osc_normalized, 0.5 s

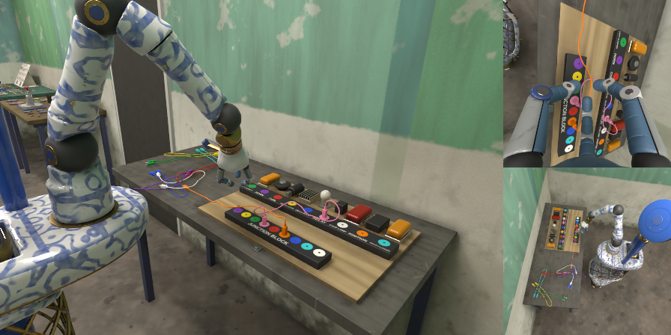R 442 -159 172, 42 31 -86, 89 -34 31, 24, tips 0 -20 147, 17 9 147, -17 10 147. Base. Camera -144 -814 558, 65 66 -37, 71 -70 1

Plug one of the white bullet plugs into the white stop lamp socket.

[0.022, 0.720, -0.029, 0.270, 0.400, -0.298, 0.66, 0.000, 0.000, 0.000, 0.000, 0.000, 0.000, 0.000, 0.000, 0.000, 0.000, 0.000, 0.000]
